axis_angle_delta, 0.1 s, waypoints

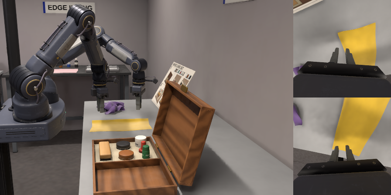R 354 66 931, 0 0 -100, 34 -94 0, 22. L 556 97 930, 0 1 -100, -37 -93 0, 22. Base. Camera 319 -1468 1366, 17 96 -24, 98 -17 1

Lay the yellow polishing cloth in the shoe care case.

right position: 2.2 -2.6 0.6; rotation: 0.00 0.00 1.00 15.7
left position: -2.2 -0.2 0.7; rotation: 0.00 0.01 -1.00 15.6
base: 0.0 0.0 0.1
